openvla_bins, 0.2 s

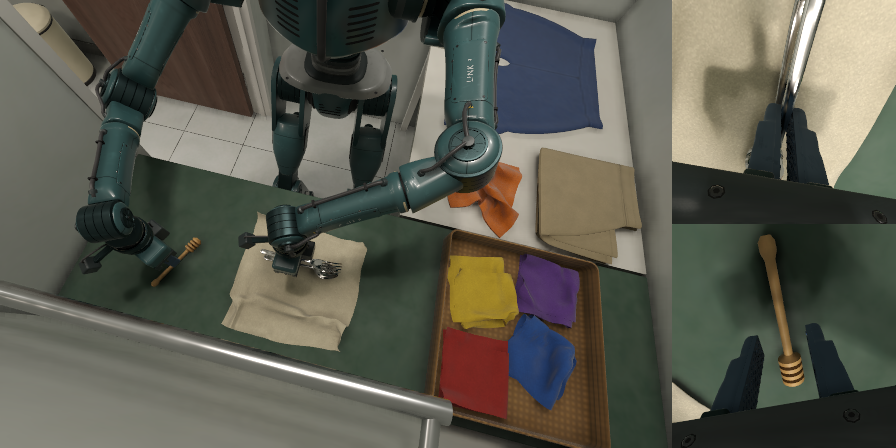R -382 72 695, -4 36 93, -81 -56 19, 35. L -93 79 713, -4 35 93, 22 -91 35, 7. Base. Camera 1530, 5 -36 -93

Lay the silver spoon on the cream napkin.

129 128 132 128 129 130 81 128 129 130 128 128 128 0 128 128 128
